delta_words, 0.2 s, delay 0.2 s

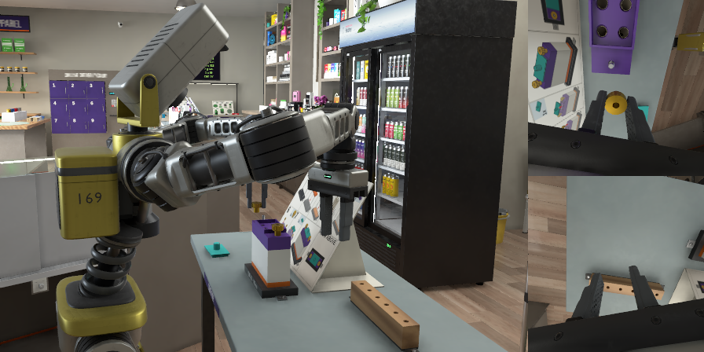R 136 257 938, 0 100 0, -60 0 80, 37. L -17 297 1364, -1 100 1, -100 -1 -8, 27. Base. Camera 479, 0 16 99, 100 -1 0

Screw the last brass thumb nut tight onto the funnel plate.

R right 0 tipaway 0 L right 20 up 11 near 39 ccw 13 close 27
